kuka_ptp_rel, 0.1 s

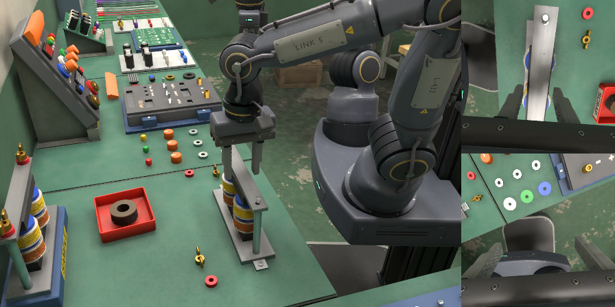R joints -26 9 7 98 -18 84 36, 360 -112 233, 0 0 -100, 0 -100 0, 110. L joints 1 6 6 111 -22 67 121, 373 247 138, 0 0 -100, 96 30 0, 44. Torso joints 397. Base. Camera 378 906 604, 2 -84 -55, -100 -2 0

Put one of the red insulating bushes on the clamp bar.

L: PTP_REL {A1 -0.21, A2 -0.11, A3 0.15, A4 -0.42, A5 0.11, A6 0.61, A7 0.10}
